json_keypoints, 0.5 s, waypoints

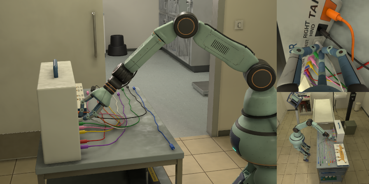R 720 24 50, 65 32 -69, -72 -3 -70, 8, tips 0 -19 147, 4 2 143, -12 2 146. Base. Camera 446 1472 621, 3 -95 -30, -100 -2 -1
{"arm": {"points": [641.9, -14.6, 132.5, 730.1, 24.4, 59.8, 710.3, 23.6, 40.6], "thumb": [0.0, -19.4, 146.6], "index": [3.7, 2.4, 142.6], "middle": [-11.5, 1.8, 146.2]}, "base": [0.0, 0.0, 0.000]}

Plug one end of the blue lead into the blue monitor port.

{"arm": {"points": [565.3, -20.6, 160.6, 647.7, 41.8, 95.8, 619.3, 31.3, 64.4], "thumb": [0.0, -18.9, 146.6], "index": [17.3, 9.7, 146.8], "middle": [-17.1, 10.4, 146.9]}}
